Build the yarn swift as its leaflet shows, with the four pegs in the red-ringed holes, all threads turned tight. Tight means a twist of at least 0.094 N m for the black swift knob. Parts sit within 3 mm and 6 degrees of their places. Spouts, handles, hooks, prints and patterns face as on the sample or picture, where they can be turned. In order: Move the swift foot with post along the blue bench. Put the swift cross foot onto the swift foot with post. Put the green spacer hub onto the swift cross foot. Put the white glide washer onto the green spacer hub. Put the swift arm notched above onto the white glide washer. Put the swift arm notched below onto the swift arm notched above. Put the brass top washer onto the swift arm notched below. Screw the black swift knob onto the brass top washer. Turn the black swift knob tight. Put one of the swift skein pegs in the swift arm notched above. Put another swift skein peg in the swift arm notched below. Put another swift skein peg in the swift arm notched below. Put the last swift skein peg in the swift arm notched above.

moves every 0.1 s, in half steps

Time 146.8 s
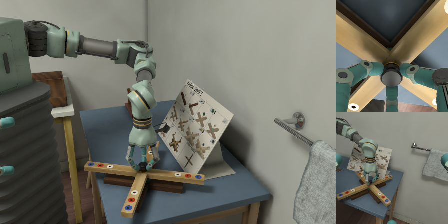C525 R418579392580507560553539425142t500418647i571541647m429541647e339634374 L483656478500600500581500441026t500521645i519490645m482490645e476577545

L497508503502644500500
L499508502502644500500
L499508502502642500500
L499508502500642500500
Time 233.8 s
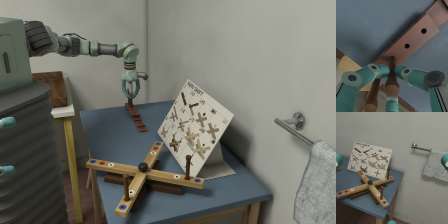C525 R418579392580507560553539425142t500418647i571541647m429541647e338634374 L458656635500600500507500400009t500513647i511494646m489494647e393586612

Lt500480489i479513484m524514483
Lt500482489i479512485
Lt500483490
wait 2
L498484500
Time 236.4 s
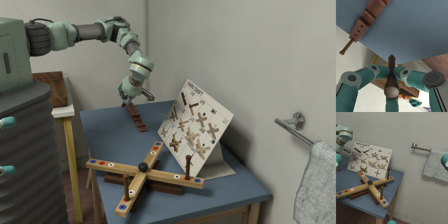C525 R418579392580507560553539425142t500418647i571541647m429541647e338634374 L460631564469576558497560420007t500511646i510494646m490494646e452563591

L495490365507510471500t500483491i479512486m523513484e600482382
L493492366503510470500e589482380
L488492369496508468500e578490383
L485494374488508468500t500483490e560500394
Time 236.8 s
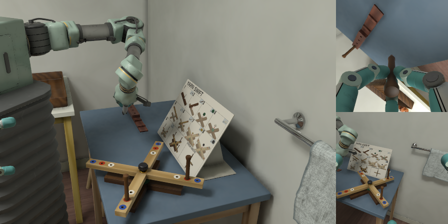C525 R418579392580507560553539425142t500418647i571541647m429541647e338634375 L461630542485577562502563422007t500511646i511494646m490494646e467560572

L479496377480508468500i479511485m522514484e550504405
L475498385472508472500e537506416
L472498389467506475500
L469500394462504481500
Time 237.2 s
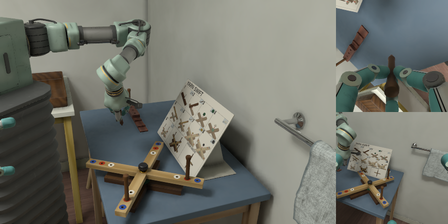C525 R418579392580507560553539425142t500418647i571541647m429541647e338634374 L458630522502586551508551414007t500511646i510494646m490494646e474561557

L466502399459502486500
L466504405457502492500
L465506410454502497500
L464510416453502503500t500482489i478512484m524514482
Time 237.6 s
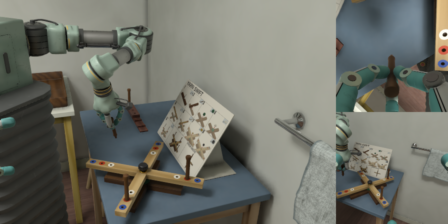C525 R418579392580507560553539425142t500418647i571541647m429541647e338634374 L453632505509595530509529405007t500511646i510494646m490494646e476566551

L463512421455502509500t500483490i479511486m523513484
L466518430458500513500t500482489i478512484m524514482
L471522441465500515500t500483490i479512485m522514484
L480526460474500511500t500482489i478512484m524514482
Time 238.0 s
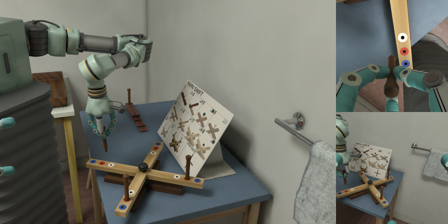C525 R418579392580507560553539425142t500418647i571541647m429541647e338634374 L448635492503600507508506401007t500511646i510494646m490494646e475574552

L488528478t500483490i479511486m522514484
L494520493
L498510499496500501500
hold
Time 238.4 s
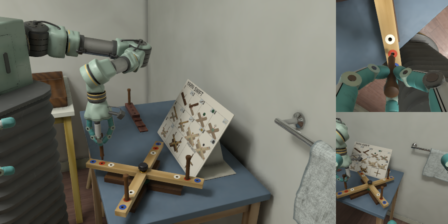C525 R418579392580507560553539425142t500418647i571541647m429541647e338634374 L446639489501600500508500400007t500511646i510494646m490494646e474578553

hold
L498498500500500500500
hold
L498500500
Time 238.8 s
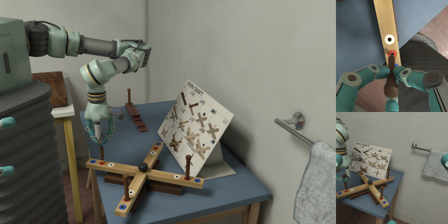C525 R418579392580507560553539425142t500418647i571541647m429541647e338634374 L446639489500600500508500400007t500511646i510494646m490494646e474578553

L496504499
L496508499
L496510499
L496510501
